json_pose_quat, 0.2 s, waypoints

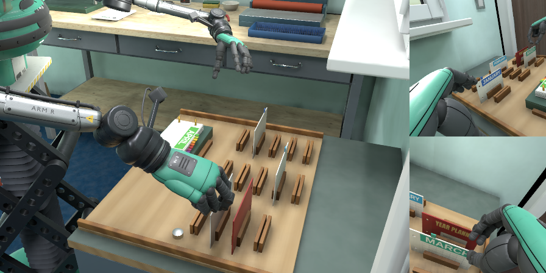R 488 -429 119, 27 24 -93, 88 -45 14, 14, tips 15 32 125, 24 61 125, 7 61 125, -10 40 66, -22 39 59. L 573 128 137, -14 -61 -78, -55 71 -45, 96, tips 15 12 123, 21 -106 124, 4 -106 125, -13 -107 122, -28 -104 102. Base. Camera 446 -974 580, 5 86 -52, 100 -6 0
{"right": {"position": [0.488, -0.429, 0.119], "rotation": [0.032, -0.832, -0.524, -0.181], "gripper": 0.014, "thumb": [0.015, 0.032, 0.125], "index": [0.024, 0.061, 0.125], "middle": [0.007, 0.061, 0.125], "ring": [-0.010, 0.040, 0.066], "little": [-0.022, 0.039, 0.059]}, "left": {"position": [0.573, 0.128, 0.137], "rotation": [0.158, 0.250, -0.910, 0.291], "gripper": 0.096, "thumb": [0.015, 0.012, 0.123], "index": [0.021, -0.106, 0.124], "middle": [0.004, -0.106, 0.125], "ring": [-0.013, -0.107, 0.122], "little": [-0.028, -0.104, 0.102]}, "base": [0.000, 0.000, 0.000]}

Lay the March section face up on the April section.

{"right": {"position": [0.489, -0.430, 0.114], "rotation": [0.021, -0.830, -0.525, -0.190], "little": [-0.021, 0.039, 0.059]}, "left": {"position": [0.573, 0.129, 0.137]}}
